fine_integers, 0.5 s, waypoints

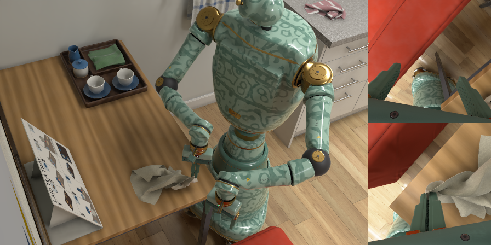R 421 34 865, 22 14 -97, 57 -82 1, 2. L 532 246 917, 1 -1 -100, 14 -99 1, 90. Base. Camera 1296 654 2301, -54 -43 -73, -67 74 6
42107,3410,86508,-29093,-9196,-3851,190,53168,24559,91651,31267,2245,160,9016,0,0,0

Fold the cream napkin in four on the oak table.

41683,3766,86788,-28646,-10208,-3783,546,53171,24548,91651,31271,2245,164,9016,-2,-2,-1
